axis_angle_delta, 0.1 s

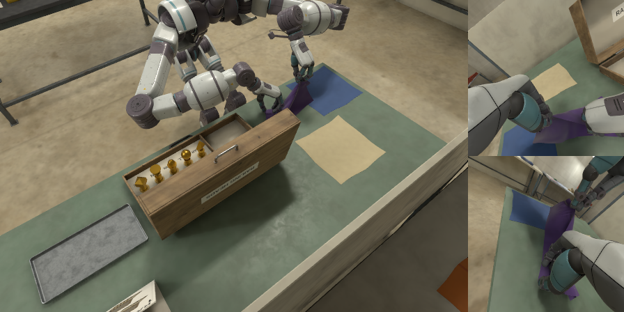R 623 -35 21, 2 2 -100, 55 83 2, 25, tips 21 35 154, 30 80 154, 6 81 155. L 676 82 167, 2 -1 -100, -100 0 -2, 0, tips 20 -47 154, 29 -58 153, 5 -60 154. Base. Camera 1421 -769 1056, -51 33 -79, 58 81 -4

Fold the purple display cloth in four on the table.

right position: -0.1 0.0 -0.4; rotation: 0.87 -0.49 0.00 1.7; gripper: 1.5; thumb: 0.0 0.6 0.0; index: 0.0 -0.4 0.0; middle: 0.0 -0.6 0.0
left position: 0.0 0.0 0.0; thumb: 0.4 -2.9 -1.1; index: 0.0 1.5 -0.7; middle: 0.2 0.9 -0.5
base: 0.0 0.0 0.0
